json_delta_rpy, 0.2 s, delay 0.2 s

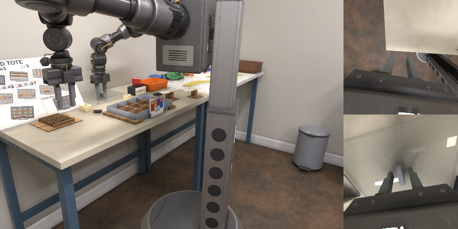R 632 -205 26, 0 0 -100, -30 -95 0, 40. L 361 415 172, 0 0 -100, -45 -89 0, 32. Base. Camera -222 1085 425, 28 -90 -33, -95 -31 1

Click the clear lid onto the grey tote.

{"right": {"grip": 0.00}}
